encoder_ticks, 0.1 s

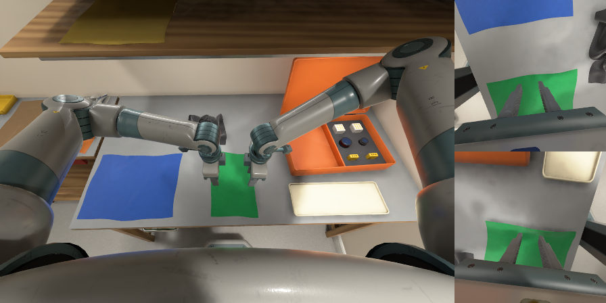R joints 86 24 -127 121 64 -57 17, 428 -94 851, 0 5 -100, -100 2 1, 44. L joints 67 24 -102 117 61 -79 6, 430 44 852, -1 -4 -100, 100 -2 -1, 44. Torso joints 826. Base. Head 0 58. Camera 125 0 1536, 53 0 -85, 0 -100 0
3025,2318,603,3420,2771,1398,2238,44,2815,2325,884,3379,2747,1154,2117,44,826,0,0,2048,2048,2709

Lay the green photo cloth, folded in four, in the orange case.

2999,2308,600,3400,2752,1397,2253,44,2801,2317,868,3354,2724,1168,2095,44,826,0,0,2048,2046,2708
